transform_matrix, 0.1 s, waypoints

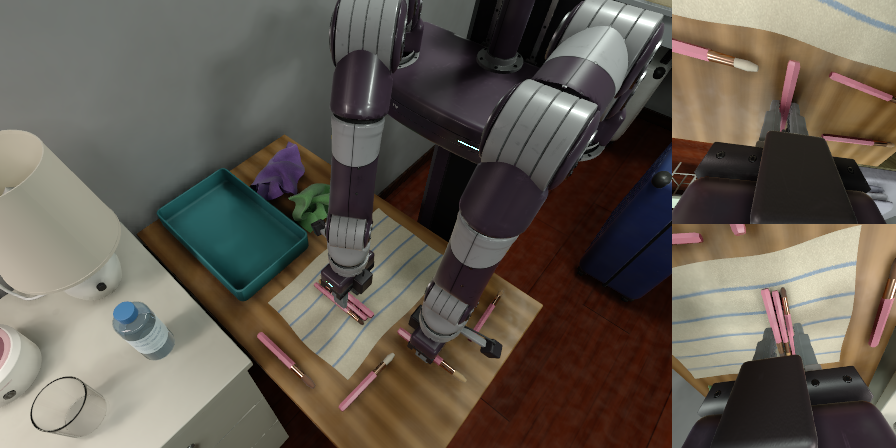R 428 29 60, 1 0 -100, 100 0 1, 28. L 401 209 28, 0 0 -100, -100 -2 0, 14. Base. Camera 706 275 790, -43 -42 -80, -68 73 -2
right matrix: -0.003 1.000 0.009 0.428 1.000 0.003 -0.004 0.029 -0.004 0.009 -1.000 0.060; gripper: 0.028
left matrix: 0.025 -1.000 -0.002 0.401 -1.000 -0.025 -0.001 0.209 0.001 0.003 -1.000 0.028; gripper: 0.014
base: 0.000 0.000 0.000

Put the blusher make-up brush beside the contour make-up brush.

right matrix: -0.003 1.000 -0.008 0.491 1.000 0.003 -0.006 0.020 -0.006 -0.008 -1.000 0.070; gripper: 0.032
left matrix: 0.023 -1.000 -0.006 0.401 -1.000 -0.023 -0.006 0.209 0.006 0.006 -1.000 0.048; gripper: 0.012
base: 0.001 0.000 0.001
